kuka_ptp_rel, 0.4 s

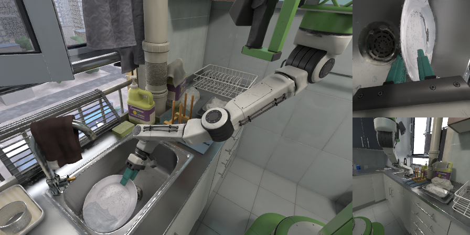R joints -76 58 91 48 -14 -69 -11, 660 566 87, -18 72 -67, -17 64 75, 27. Torso joints 466. Base. Camera 171 740 780, 61 -56 -57, -65 -76 6

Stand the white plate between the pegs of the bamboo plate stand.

PTP_REL {A1 -0.38, A2 0.28, A3 0.43, A4 0.90, A5 0.55, A6 -0.69, A7 -0.25}
GRIP(0.1)
